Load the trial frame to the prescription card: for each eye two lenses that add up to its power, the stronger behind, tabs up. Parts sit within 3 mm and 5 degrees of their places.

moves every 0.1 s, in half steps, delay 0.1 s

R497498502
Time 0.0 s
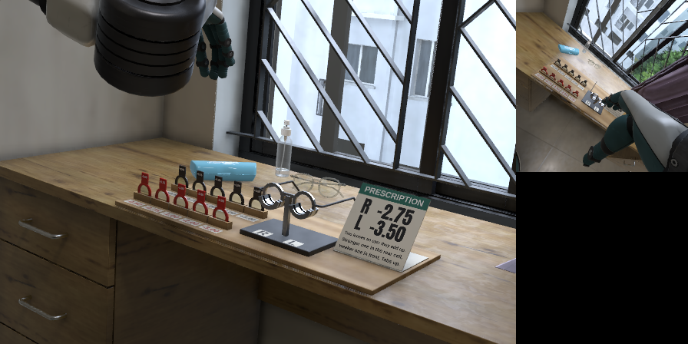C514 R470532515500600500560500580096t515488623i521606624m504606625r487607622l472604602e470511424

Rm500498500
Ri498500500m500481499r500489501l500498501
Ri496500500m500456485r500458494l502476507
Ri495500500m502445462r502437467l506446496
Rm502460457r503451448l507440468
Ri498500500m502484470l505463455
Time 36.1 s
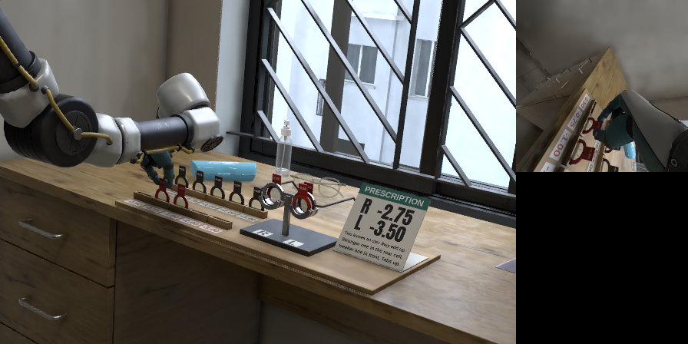C514 R457593589524590536422497562005t515531624i516559626m507544569r490540561l479540554e429551492

R497490500m500500497r500501497l500500498
R497478500
R499458498m500500497r500501498l500501499
R502434499
R507408495
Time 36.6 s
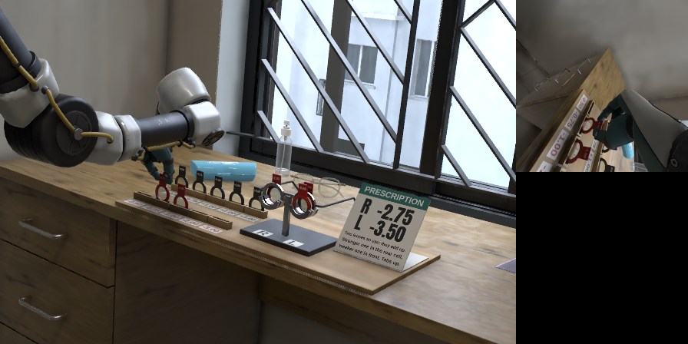C514 R457588589524590536422497562006t515531624i516559626m507544564r490541557l479541552e430551492

R518396487m500501499r499501499l500501499
R538396474498500501500
R561414458
R578436448
R590460440
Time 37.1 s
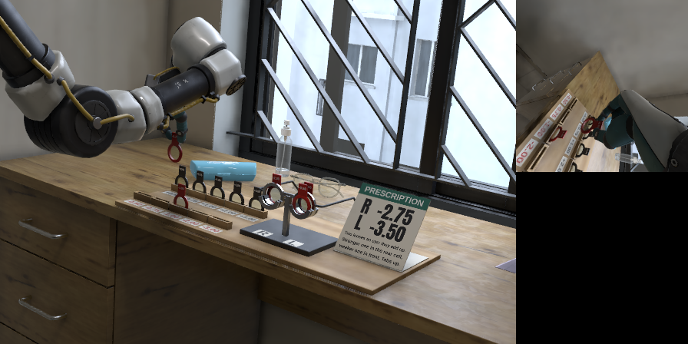C514 R466566583524590535422497562006t515531624i516559626m507545563r490542556l478542551e441546489

R595476437
R595488434
R596494435
R596496435
R596498435
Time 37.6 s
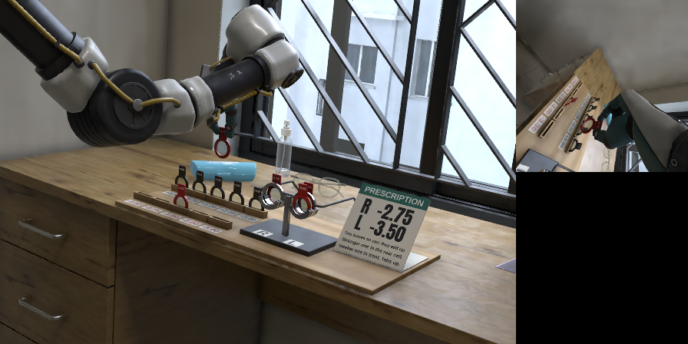C514 R489562568524591535422496562006t515531624i516559626m507545563r490542556l478542551e456539479

R585500441
R571504451
R546508468
R523508484
R505506494
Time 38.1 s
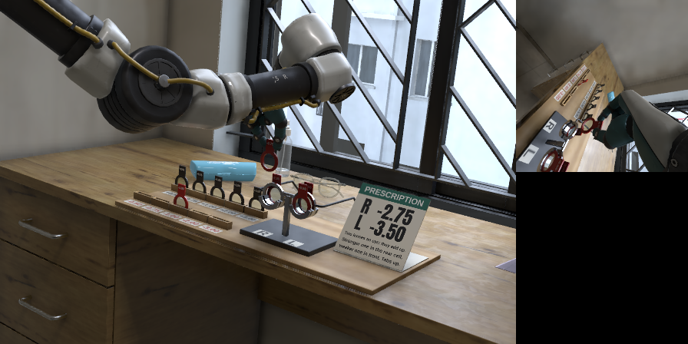C514 R507564556524591535422496562006t515531624i516559626m507545563r490542556l478542551e462533475

hold
hold
R497498500500502500500
hold
hold
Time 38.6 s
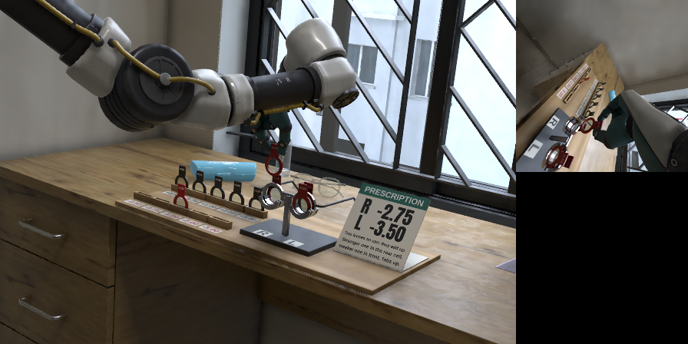C514 R508565556524591535422496563006t515531624i516559626m507545563r490542556l478542551e462533474

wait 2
R496502501
R493510500502498499500
R494526499
R497536500
R497540500
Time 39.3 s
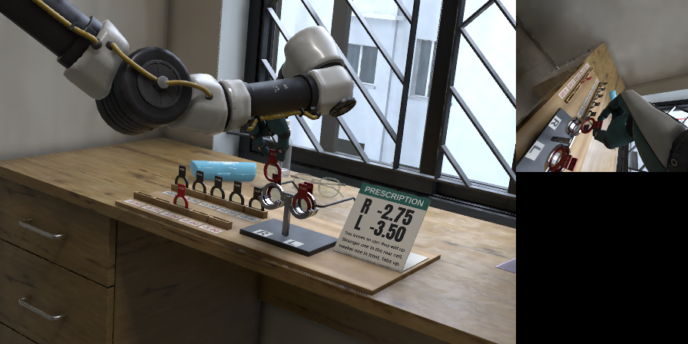C514 R507570556524590536422496562006t515531624i516559626m507545563r490542556l478542551e461534474

R497536500
R497528500
R497520500
R497514500
R497512500
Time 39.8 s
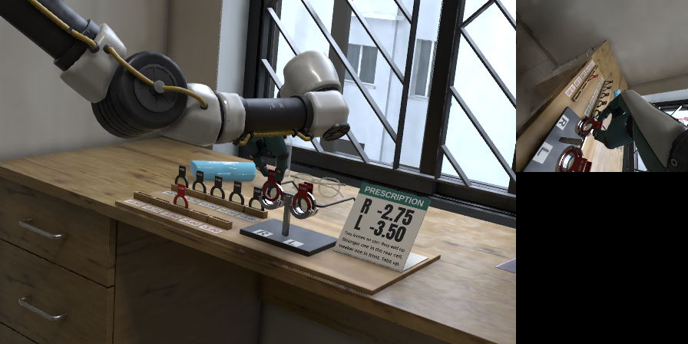C514 R507577556524590536422496562006t515531624i516559626m507545563r490542556l478542551e460535475

R496506501
R496502501
hold
hold
hold
Rt501505499i501496499
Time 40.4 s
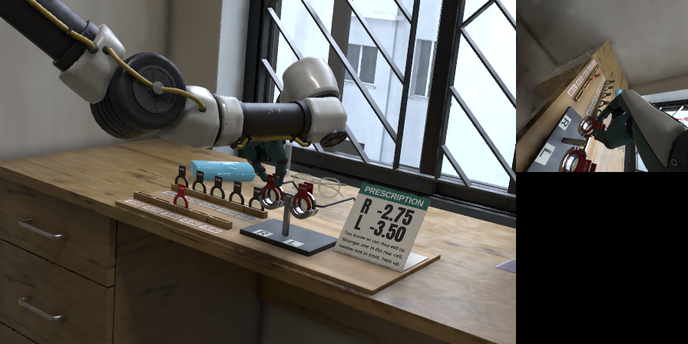C514 R507579556524590536422496562006t515531624i516559626m507545563r490542556l478542551e460536475

R497494500t501500500i500499500
R497490500t500498500i500502500
R497484500t500496500i500504500
R497470500t499490499i499512499m500500502r500499502l500499501
R496456498t499483499i499519499m500498506r501497503l501497503
